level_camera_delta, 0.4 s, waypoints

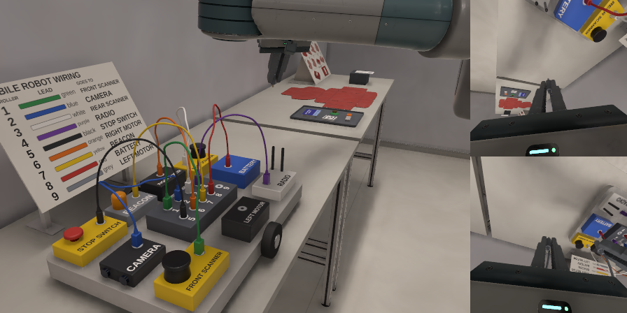R 133 214 1225, -39 92 10, -23 0 -97, 13. L 111 212 1087, -9 79 61, -99 0 -15, 13. Base. Camera 542, 0 39 92, 100 0 0

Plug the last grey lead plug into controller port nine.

R500500500500499500488 L500500500499500500488 B498516636
